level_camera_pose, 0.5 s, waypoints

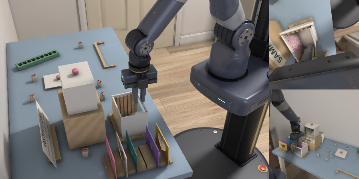R 9 744 878, 0 100 0, 95 0 30, 14. Camera 862, 0 62 78, 100 1 0
R502686470500600500595500530014

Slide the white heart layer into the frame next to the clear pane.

R490683426500600500595500530018
